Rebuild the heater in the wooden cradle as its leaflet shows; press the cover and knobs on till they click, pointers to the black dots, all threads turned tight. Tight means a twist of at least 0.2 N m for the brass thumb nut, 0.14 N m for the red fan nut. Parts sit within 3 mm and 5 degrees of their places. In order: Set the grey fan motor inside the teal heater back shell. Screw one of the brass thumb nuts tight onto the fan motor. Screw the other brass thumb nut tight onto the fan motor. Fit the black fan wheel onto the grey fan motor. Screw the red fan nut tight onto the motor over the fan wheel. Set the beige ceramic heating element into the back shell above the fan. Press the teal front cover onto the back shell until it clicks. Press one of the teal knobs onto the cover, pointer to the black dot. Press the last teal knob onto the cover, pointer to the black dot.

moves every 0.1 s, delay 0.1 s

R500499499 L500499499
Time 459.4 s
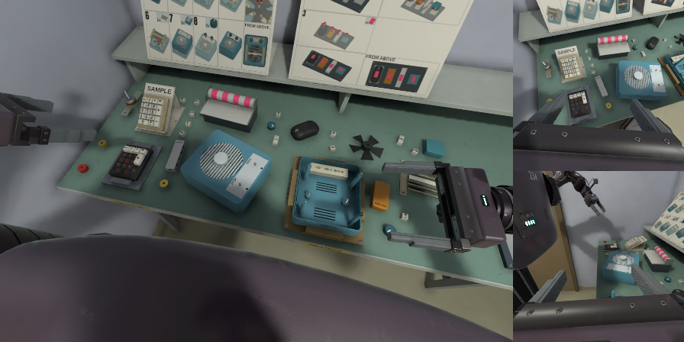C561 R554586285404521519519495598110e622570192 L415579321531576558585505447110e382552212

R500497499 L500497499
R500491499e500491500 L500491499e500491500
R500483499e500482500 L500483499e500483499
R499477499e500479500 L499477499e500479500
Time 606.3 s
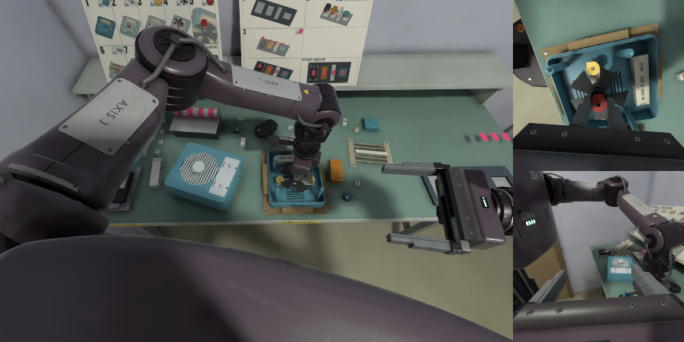C561 R553586284404521519519495598110e621570191 L533657336500600500547500588026e469552321

L500499499501559500500
L500499499501559500500
L500499499500558500500e512483495
L500499499500559500500
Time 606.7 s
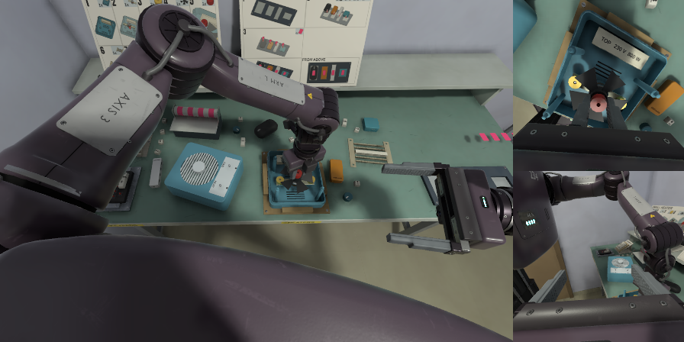C561 R553586285404521519519495598110e621570191 L533657336500600500598500518026e473544319

L500499499500559500500e506492497
L500499499500558500500e501501500
L500499499500558500500e499502501
L500499499500559500500e501503500
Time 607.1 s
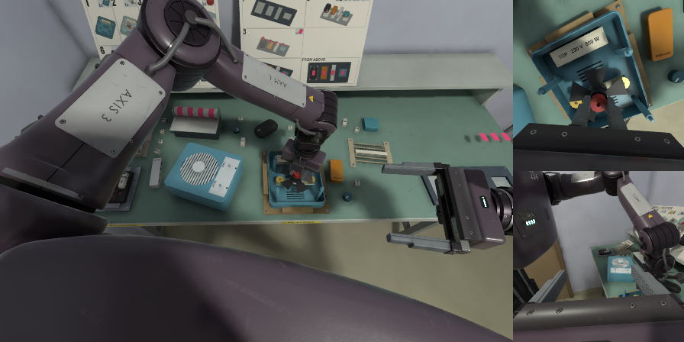C561 R553586285404521519519495598110e621570191 L533657336500600500576500435026e474542319

L500499499500559500500e501502500
L500499499500558500500e501501500
L500499499500558500500e502500499
L500499499500558500500e502499499
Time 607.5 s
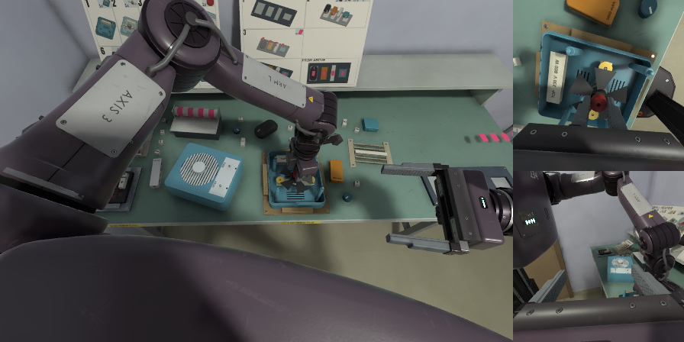C561 R553586284404521519519495598110e621570191 L533657336500600500496500400026e474542319

L500499499500558500510e501503500
L500499499500559500509e501502500
L500499499500555500500
L500499499500534500500
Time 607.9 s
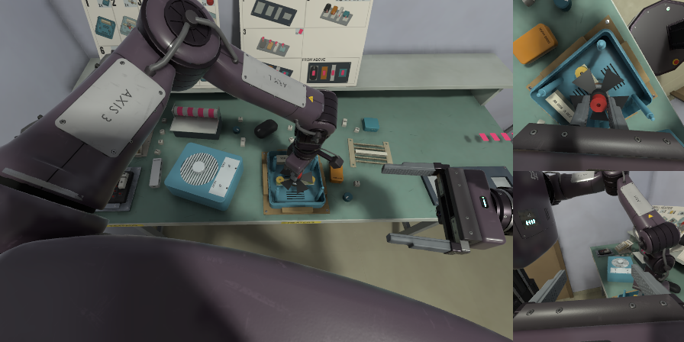C561 R553586284404521519519495598110e621570191 L533657336500600500427500432035e474542319

L499499499
hold
hold
hold
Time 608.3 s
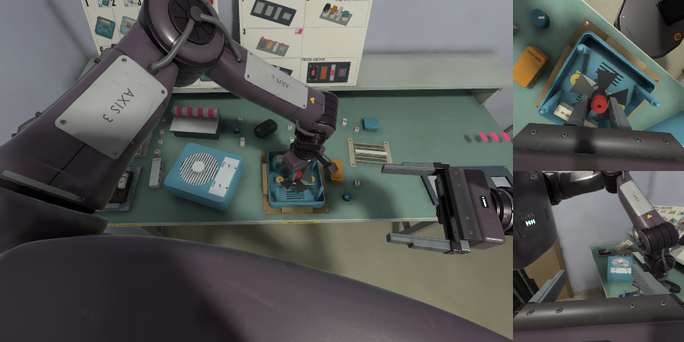C561 R553586285404521519519495598110e620570191 L533657336500600500415500447035e475540318

hold
hold
L499499499500475500500e492517505
L499499499500450500500
L498499500500442500500
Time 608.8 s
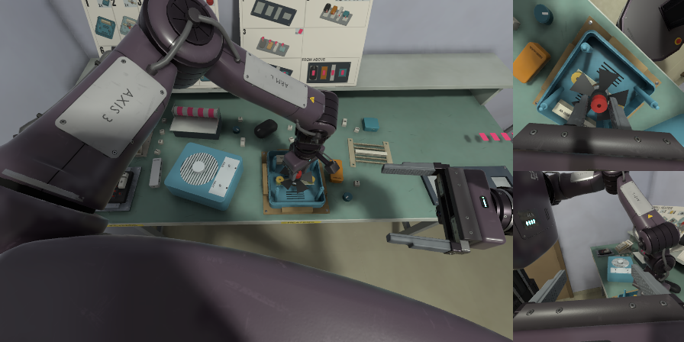C561 R553586285404521519519495598110e620570191 L533657336500600500432500427035e472545320

L499499500500442499500
L499499499500442499500
L498499499500442500500
L498499499500442500500e499513501
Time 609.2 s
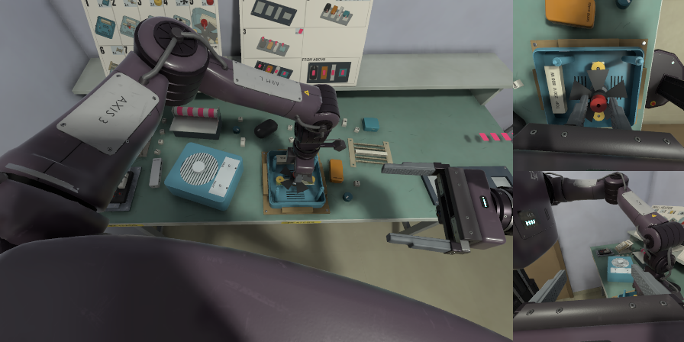C561 R553586284404521519519495598110e621570191 L533656336501600500514500401035e468553321

L499500499500441500500
L499499499500441500500
L499499499500442500500
L499499499500442500500
